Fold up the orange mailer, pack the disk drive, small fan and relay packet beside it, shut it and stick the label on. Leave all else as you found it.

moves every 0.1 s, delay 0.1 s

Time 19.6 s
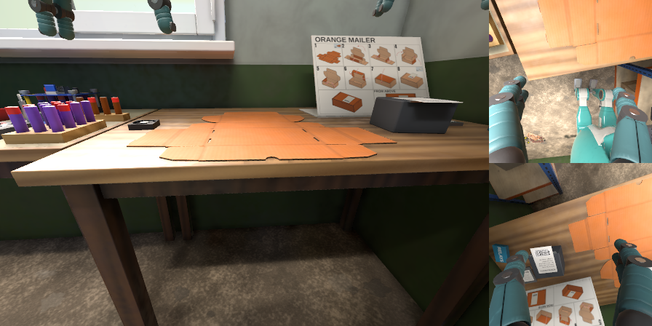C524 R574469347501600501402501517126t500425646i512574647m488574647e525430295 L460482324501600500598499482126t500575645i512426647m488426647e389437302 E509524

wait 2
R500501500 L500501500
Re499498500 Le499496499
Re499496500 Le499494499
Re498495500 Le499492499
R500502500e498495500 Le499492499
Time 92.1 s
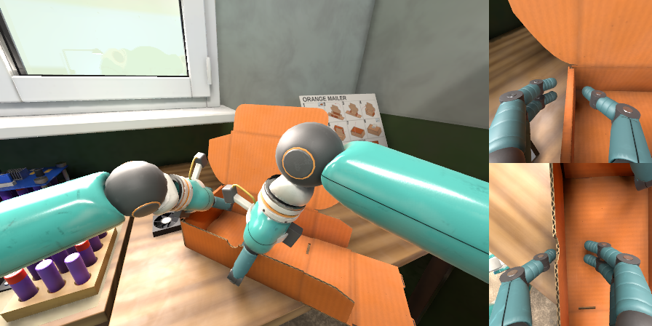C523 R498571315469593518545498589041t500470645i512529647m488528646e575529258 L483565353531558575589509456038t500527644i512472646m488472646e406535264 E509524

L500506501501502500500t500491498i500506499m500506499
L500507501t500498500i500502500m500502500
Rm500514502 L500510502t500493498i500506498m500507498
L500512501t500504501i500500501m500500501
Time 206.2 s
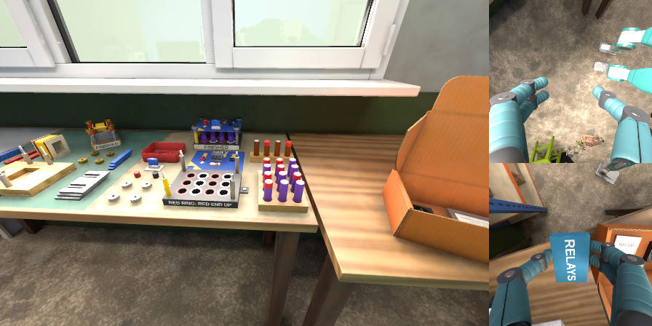C530 R643546291500600497407501537051t500466645i512534646m488533647e624495221 L438541259504599512578505438067t500543645i512458646m488459646e392492192 E454530

R453504516500506499500e497519511
R456504522501507499500e503513518
R460505527501506499500e510505526
R464505531500504499500e516499534
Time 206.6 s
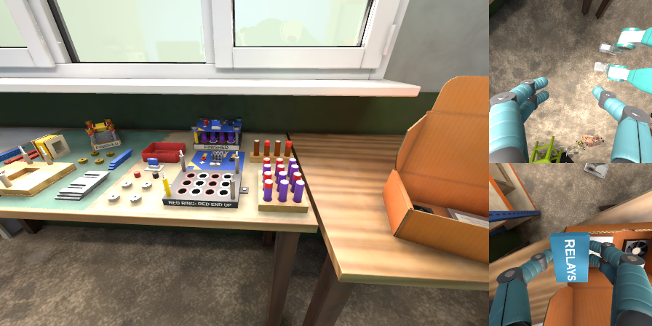C530 R623548299503600498411503546051t500466645i512534646m488533647e623501225 L438541259504599512578504438067t500543645i512458646m488459646e392492192 E454530

R471504534e517497539
R480503532e514496537
R490502520e509495522
hold
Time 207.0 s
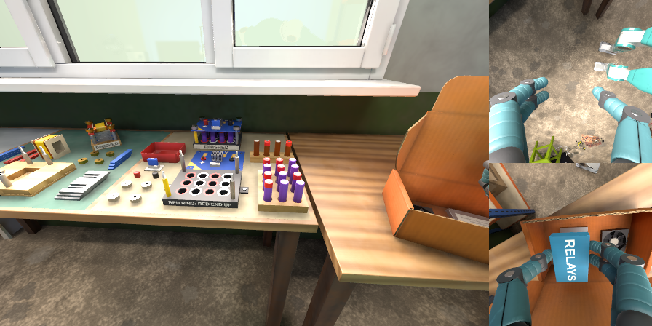C530 R612550312504600498412504547051t500466645i512534646m488534647e630500241 L438541259504599512578504438067t500543645i512458646m488459646e392492192 E454530

hold
hold
R501512502
R501524504
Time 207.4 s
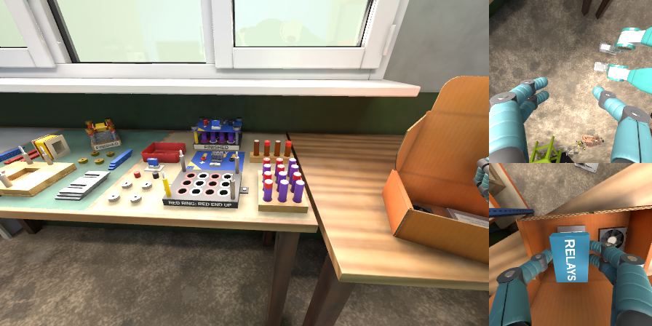C530 R612550313503600498412504548051t500466645i512534646m488533647e630499243 L438541259504599512578504438067t500543645i512458646m488459646e392492192 E454530

R502529504500499500500
R502529504
R502527503501500500500
R501523501
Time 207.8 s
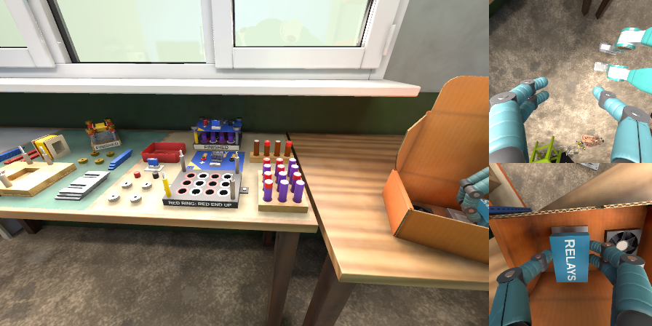C530 R612563315503600498412504547051t500466645i512534646m488533647e628504243 L438541259504599512578504438067t500543645i512458646m488459646e392492192 E454530

R501517500
R500512500t500506499i500495499m500495499
Rt500502500i500498500m500498500
Rt500499500i500501500m500501500
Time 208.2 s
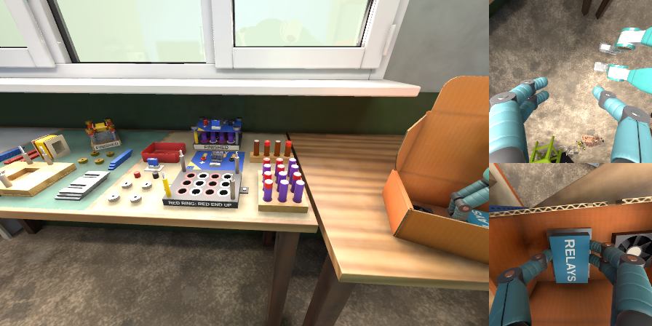C530 R612570315503600499412503547051t500466645i512533646m488533646e627507243 L438541259504599512578505438067t500543645i512458646m488459646e392492192 E454530

R500501500t500498500i500503500m500503500
Rt500497500i500504500m500504500
Rt500496500i500505500m500505500
Rt500495500i500505500m500505500
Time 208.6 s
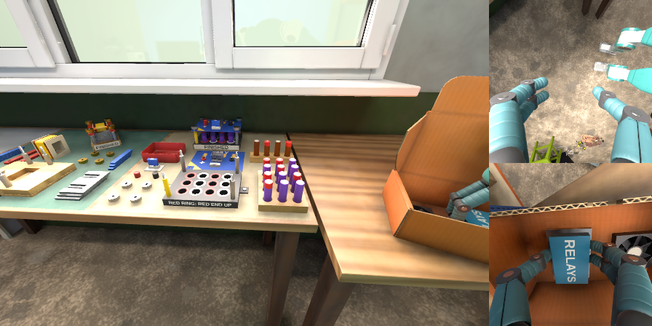C530 R612570315503600499412503547056t500463646i512536646m488536647e627507243 L438541259504599512578504438067t500543645i512458646m488459646e392492192 E454530

hold
hold
hold
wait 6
R500486500
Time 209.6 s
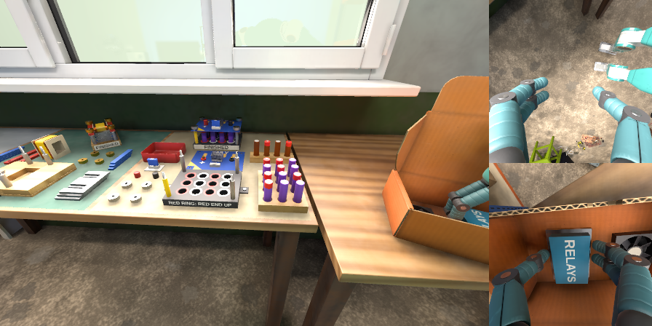C530 R612570315503600499412503547065t500459646i512540646m488540647e627507243 L438541259504599512578505438067t500543645i512458646m488459646e392492192 E454530

R499472499e505491500
R498464497e506488501
R498463495t500501500i500499500m500499500e507486498
R502467492500504502500t500504500i500497500m500497500e505487493
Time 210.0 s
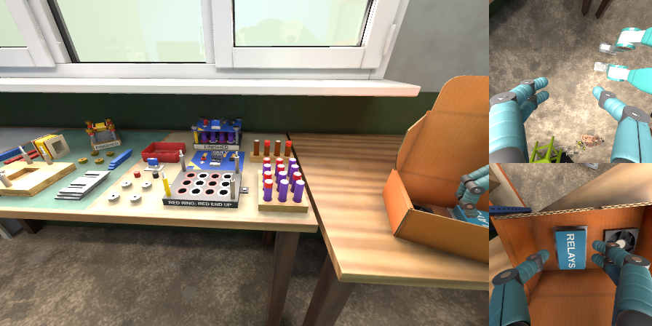C530 R612557314503600499412504547065t500459646i512540646m488540647e628503243 L438541259504599512578504438067t500543645i512458646m488459646e392492192 E454530

R506474489501508504500t500503500
R510481485503512506500t500503500
R513485483504515507500t500506499i500495500m500495500
R514488482504516507500t500501500i500499500m500499500
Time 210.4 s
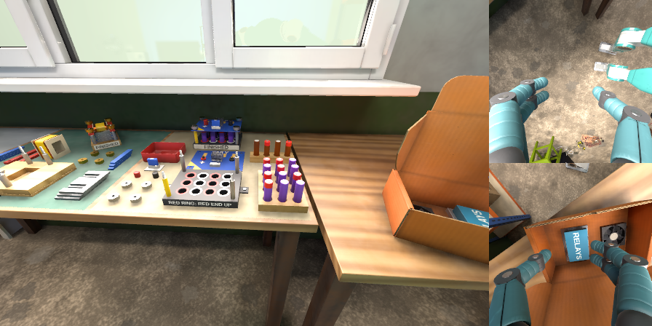C530 R615547308497600502419496559059t500462646i512538646m488538647e629499236 L438541259504599512578504438067t500543645i512458646m488459646e392492192 E454530

R514489482504516507500t500504500i500497500m500497500
R514489482504516507500i500497500m500497500
R515488482504517507500i500498500m500498500
R515488482504517508500t500506499i500495499m500495499
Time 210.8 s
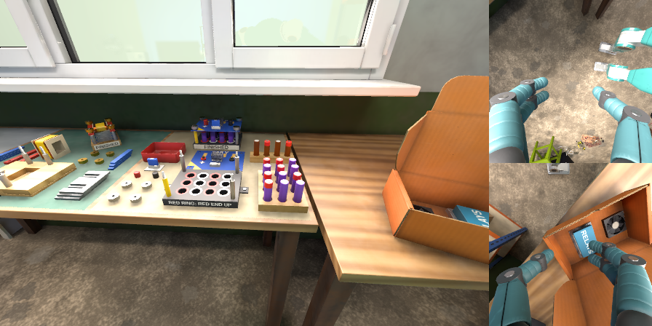C530 R621542301487599510437484576051t500466645i512535646m488534647e624498223 L438541259504599512578504438067t500543645i512458646m488459646e392492192 E454530

R514488482504516508500t500505500i500495500m500495500e486500479
R514489482504516507500t500505500m500495500e485501480
R513490483503515506500i500496501m500496501e487499482
R508494490502509504500t500499500i500499500m500499500
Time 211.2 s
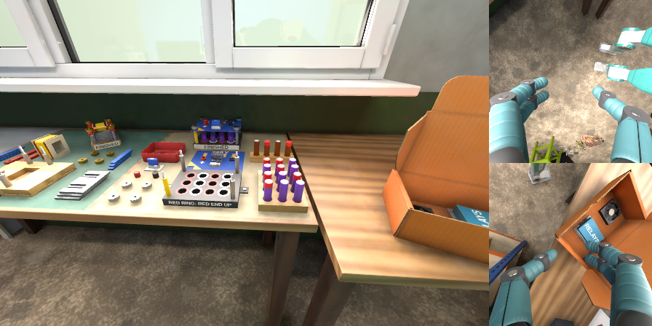C530 R627537293480596520460474588041t500471645i512530646m488529646e617497213 L438541259504599512578504438067t500543645i512458646m488459646e392492192 E454530

R503498497t500503500i500497500m500497500
Rt500501500i500497500
Rt500503500
Rt500499500i500500501m500499500
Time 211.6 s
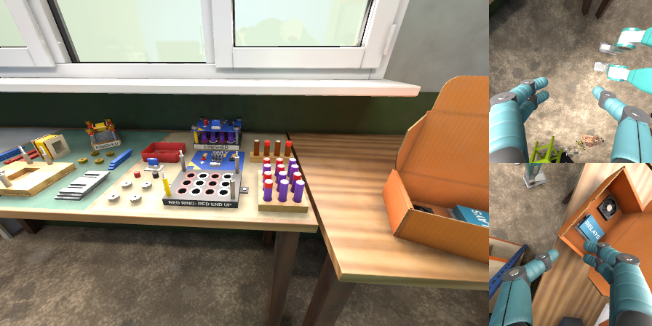C530 R628536291479595522465471589036t500473645i512526647m488527647e616497211 L438541259504599512578504438067t500543645i512458646m488459646e392492192 E454530

Rt500499500i500499500
R499500501t500499500 B500500499
R499500502 B500500498
R499500502 B500500497
R498500502 B500500497
R497500503500499500500 B500500496
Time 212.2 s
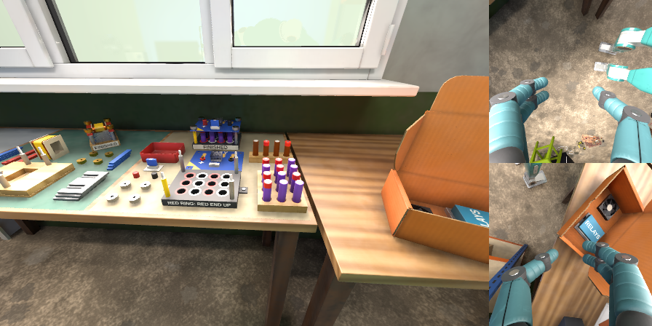C530 R628536292479595522465472589036t500473645i512526647m488526647e616497211 L438541259504599512578504438067t500543645i512458646m488459646e392492192 E454530

R497500503 B500499496
R497500504500499500500 B501499495
R497501505500498500500 B501500494
R496500505 B500500493
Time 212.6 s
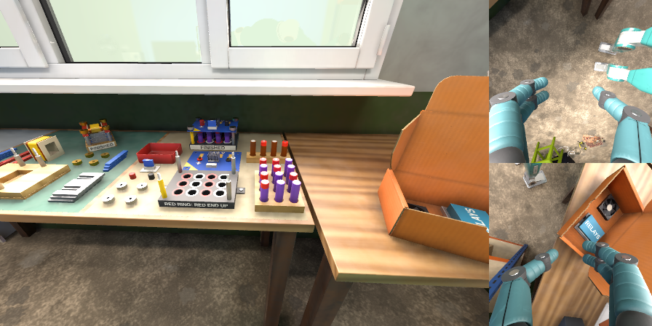C530 R627536293479595522464472589036t500473645i512526647m488526647e616497212 L438541259504599512578505438067t500543645i512458646m488459646e392492192 E454530

R496500504500499500500 B500500493
R496500505500499500500 B500500492
R495500506500498500500 B501499491
R494500506500498500500 B501499491
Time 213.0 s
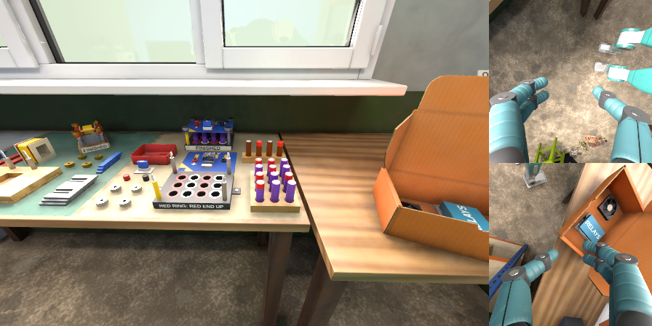C530 R625536295478595521462472588036t500473645i512526647m488526647e618497214 L438541259504599512578505438067t500543645i512458646m488459646e392492192 E454530

R494501507500498501500 B501499490
R494500507500498501500 B500500489
R494500507500498500500 B500500489
R493500507500497500500 B500500488
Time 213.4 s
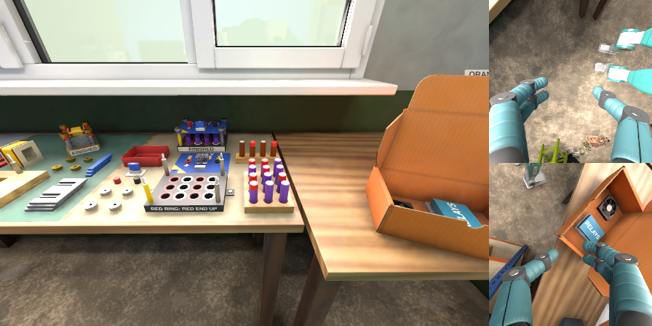C530 R623536298477595520459472587036t500473645i512526647m488526647e619498216 L438541259504599512578504438067t500543645i512458646m488459646e392492192 E454530

R492500508500497500500 B501499488
R492500509500497500500 B501499487
R492500509 B501499486
R491500509500498500500 B501499485
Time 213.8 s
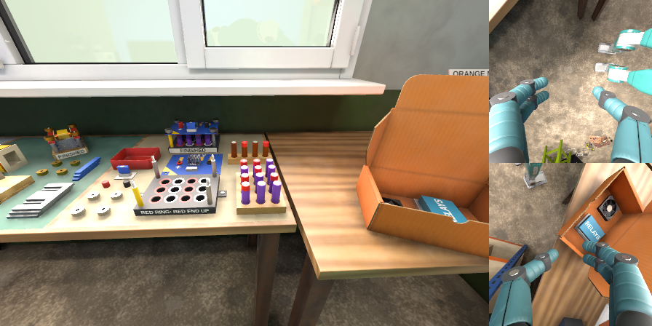C530 R619536302476595519456472585036t500473645i512526647m488526647e621498219 L438541259504599512578504438067t500543645i512458646m488459646e392492192 E454530

R491500509500497500500e504504511 B501499485
R490500510500496500500e504505512 B501500485
R490500509500496500500 B501500484
R489500509500497500500 B501499483
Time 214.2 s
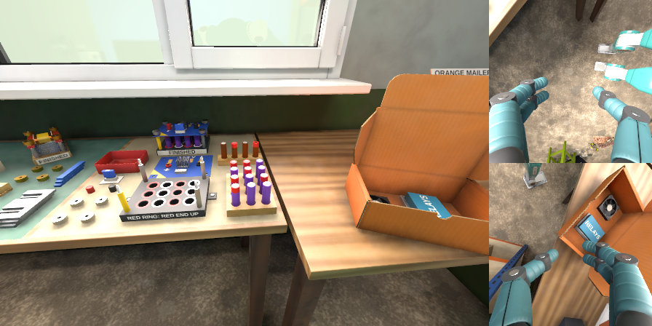C530 R615536306476595518452472583036t500473645i512526647m488526647e623500224 L438541259504599512578505438067t500543645i512458646m488459646e392492192 E454530

R489501510500497500500 B501499483
R489501511500497500500 B500499483
R488500510500496500500 B500499482
R487500509500496500500 B501499481
